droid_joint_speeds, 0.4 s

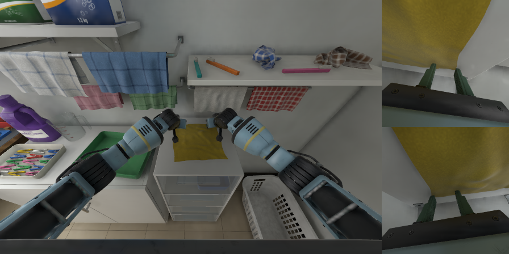R joints 73 17 -56 67 31 -59 31, 707 -125 897, 64 13 -75, -20 98 0, 45. L joints 75 10 -59 65 25 -63 41, 697 72 897, 65 -9 -76, 13 99 0, 43. Torso joints 473. Base. Head 0 43. Camera 150 0 1398, 73 0 -68, 0 -100 0

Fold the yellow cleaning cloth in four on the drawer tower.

[-0.01, 0.00, 0.01, -0.01, 0.00, 0.03, 0.00, 0.61, 0.00, -0.01, 0.00, -0.02, 0.00, 0.01, -0.01, 0.61, -0.001, 0.000, 0.000, 0.000, 0.00, 0.00]
